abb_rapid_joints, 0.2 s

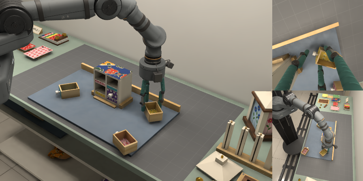R joints -41 31 78 58 -15 51 113, 653 176 50, 1 -2 -100, 90 -43 2, 65. Torso joints 906. Base. Camera 307 -931 864, 21 81 -54, 97 -22 5
MoveAbsJ [-40.5,30.9,78.1,57.8,-15.1,50.6,113.3], vmax, fine, tool0;
g_MoveTo 65.1;
Set_torso [906.3];
Set_base [0.0,0.0,0.0];

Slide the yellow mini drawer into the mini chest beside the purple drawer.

MoveAbsJ [-46.9,40.8,67.9,77.8,-12.9,39.2,99.0], vmax, fine, tool0;
g_MoveTo 55.6;
Set_base [-0.1,0.1,0.0];
